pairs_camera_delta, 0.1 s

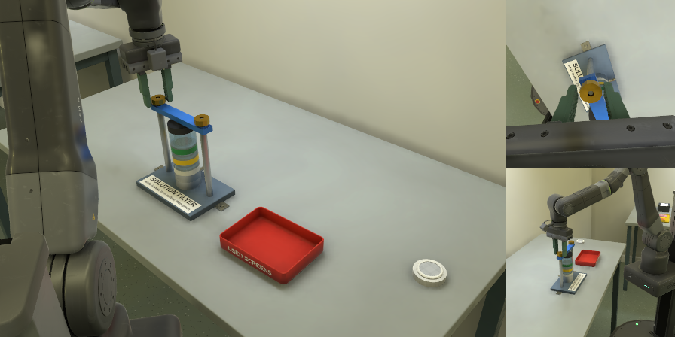R -198 -147 1099, 4 83 55, 87 -31 40, 36. Camera 668, -4 -84 -55

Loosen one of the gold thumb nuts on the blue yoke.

position x=+0 y=+0 z=+0 grip=-35
